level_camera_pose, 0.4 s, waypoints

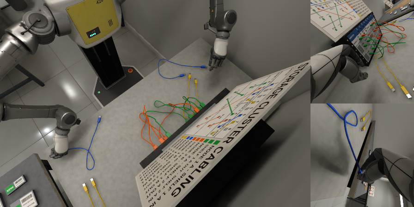R -536 882 74, -74 58 -34, 41 -1 -91, 1, tips 16 37 135, 17 62 136, 7 48 68, -11 47 60. L 298 748 525, -7 97 -24, 11 25 96, 11, tips 15 -31 134, 16 -70 135, 7 -47 80, -11 -43 71. Base. Camera 941, -1 93 38, 100 1 0
R366721268426558466541499409001t500500500i500500500m500500500r500500500 L574687381493597476511525596011t500500500i500500500m500500500r500500500 B500500500

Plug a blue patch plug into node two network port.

R389712272442558443569500428000t502521493i504479492 L575687381493597476511525596012i500500501m500500499r500500499
